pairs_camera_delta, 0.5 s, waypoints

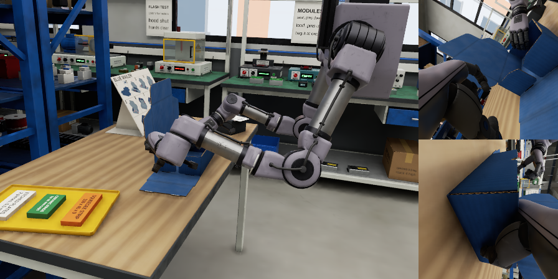R -75 23 1458, -73 59 34, -25 23 -94, 3, tips 13 38 123, 21 56 124, 5 57 125, -12 59 121, -32 64 109. L -168 62 1109, -47 56 68, -2 77 -64, 28, tips 16 -17 108, 24 -76 110, 5 -43 75, -11 -40 66, -27 -38 59. Base. Camera 498, 4 -95 -30

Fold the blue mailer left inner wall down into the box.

R: position x=+2 y=+13 z=+5 rotation rx=+0.5 ry=-0.8 rz=+0.7 grip=-3 thumb thumb_x=+8 thumb_y=+39 thumb_z=-23 index index_x=-2 index_y=-20 index_z=-10 middle middle_x=+0 middle_y=-13 middle_z=-6 ring ring_x=+1 ring_y=-5 ring_z=-2 little little_x=+0 little_y=+0 little_z=+0 | L: position x=+28 y=+83 z=-15 rotation rx=-21.8 ry=+3.7 rz=-26.1 grip=-1 thumb thumb_x=+0 thumb_y=+0 thumb_z=+0 index index_x=+0 index_y=-1 index_z=+0 middle middle_x=+0 middle_y=+0 middle_z=+0 ring ring_x=+0 ring_y=+0 ring_z=+0 little little_x=+0 little_y=+0 little_z=+0 | base forward=+0 left=+0 turn_left=+0.0
